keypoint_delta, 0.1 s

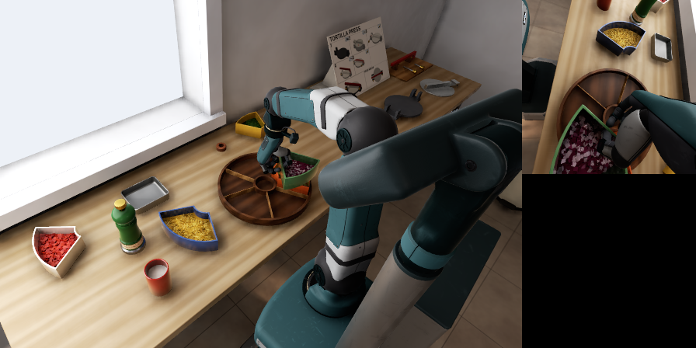R 115 718 767, 59 80 9, -80 60 -9, 1, tips 18 34 107, 19 55 107, 7 44 63. Camera 1645, 5 69 72, 100 -7 0

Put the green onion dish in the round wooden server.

R483513458495503503502497503t500507496i501495498m500500500
